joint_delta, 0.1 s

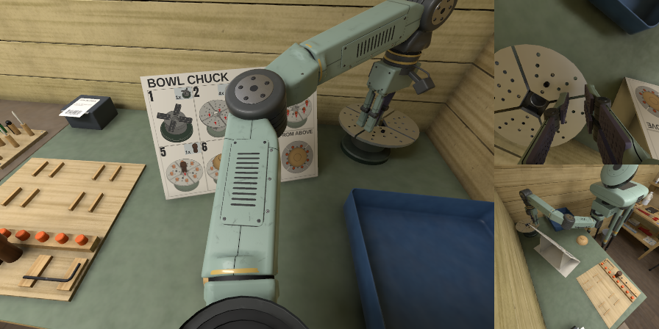R joints 0 108 79 67 78 107 86, 718 -342 1000, 0 0 -100, -41 91 0, 23. Torso joints 599. Base. Head -2 45. Camera 237 -3 1331, 71 -2 -71, -3 -100 0

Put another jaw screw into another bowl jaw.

R386503466630461502377501 B500500500 E499500
